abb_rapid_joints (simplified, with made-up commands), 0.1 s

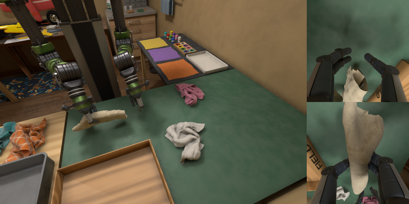R joints -26 3 105 -12 -69 -151, 508 -23 93, 0 12 -99, -100 0 0, 6, tips 0 -12 143, 12 10 145, -12 11 146. L joints -9 -6 113 -15 -70 -157, 483 188 82, 0 0 -100, 97 24 0, 30, tips 0 24 146, 12 -23 146, -12 -23 147. Torso joints 658. Base. Camera 993 123 600, -69 21 -70, 32 95 -4
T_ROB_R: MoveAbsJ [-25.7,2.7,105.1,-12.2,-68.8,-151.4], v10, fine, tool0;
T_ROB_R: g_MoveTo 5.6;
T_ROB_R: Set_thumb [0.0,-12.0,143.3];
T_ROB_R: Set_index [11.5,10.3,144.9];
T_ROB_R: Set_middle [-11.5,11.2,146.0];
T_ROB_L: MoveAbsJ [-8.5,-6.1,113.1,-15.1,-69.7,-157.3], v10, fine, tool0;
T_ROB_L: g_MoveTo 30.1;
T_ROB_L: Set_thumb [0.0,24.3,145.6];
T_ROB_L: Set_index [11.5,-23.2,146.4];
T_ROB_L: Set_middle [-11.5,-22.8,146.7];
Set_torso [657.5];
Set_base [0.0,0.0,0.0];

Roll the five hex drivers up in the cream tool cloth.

T_ROB_R: MoveAbsJ [-25.8,2.4,105.3,-12.3,-68.7,-151.2], v20, fine, tool0;
T_ROB_R: g_MoveTo 0.0;
T_ROB_R: Set_thumb [0.0,-2.0,139.3];
T_ROB_R: Set_index [11.5,2.2,141.7];
T_ROB_R: Set_middle [-11.5,1.1,141.7];
T_ROB_L: MoveAbsJ [-8.7,-6.3,113.3,-15.2,-69.8,-157.2], v10, fine, tool0;
T_ROB_L: g_MoveTo 30.3;
T_ROB_L: Set_thumb [0.0,23.7,145.5];
T_ROB_L: Set_index [11.5,-23.3,146.3];
T_ROB_L: Set_middle [-11.5,-22.9,146.7];
Set_base [0.0,-0.1,0.0];
